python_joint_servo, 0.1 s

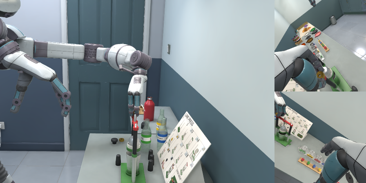R joints -1 65 59 129 79 -98 17, 433 -542 445, 0 0 -100, 100 0 0, 119, tips 21 -14 152, 30 130 154, 6 130 155. L joints 104 24 -85 82 109 -63 -43, 730 -96 293, 1 0 -100, 10 99 0, 20, tips 22 -37 153, 30 -77 154, 6 -77 155. Torso joints 509. Base. Camera 658 -1318 702, 7 97 -25, 100 -6 4
right.servo_j([-0.024, 1.131, 1.025, 2.253, 1.378, -1.702, 0.295])
right.gripper.move(0.119)
right.move_thumb(0.021, -0.014, 0.152)
right.move_index(0.030, 0.130, 0.154)
right.move_middle(0.006, 0.130, 0.155)
left.servo_j([1.811, 0.418, -1.485, 1.438, 1.904, -1.102, -0.757])
left.gripper.move(0.020)
left.move_thumb(0.022, -0.037, 0.153)
left.move_index(0.030, -0.077, 0.154)
left.move_middle(0.006, -0.077, 0.155)
torso.move(0.509)
base.move(0.000, 0.000, 0.000)

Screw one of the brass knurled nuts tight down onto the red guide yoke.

right.servo_j([-0.025, 1.130, 1.025, 2.254, 1.378, -1.703, 0.294])
left.servo_j([1.776, 0.335, -1.419, 1.289, 2.001, -1.336, -1.115])
left.gripper.move(0.005)
left.move_thumb(0.023, -0.050, 0.150)
left.move_index(0.029, -0.071, 0.152)
left.move_middle(0.006, -0.073, 0.153)
